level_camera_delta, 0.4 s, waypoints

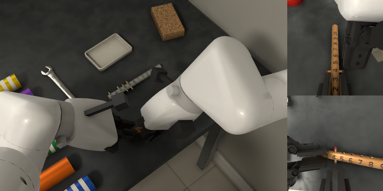R 8 635 294, -46 89 -6, 86 46 24, 8. L -52 652 307, 72 67 20, 26 0 -96, 14. Camera 687, -1 86 52, 100 1 0

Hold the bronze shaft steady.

R503494499500500500501 L498507499502500495486
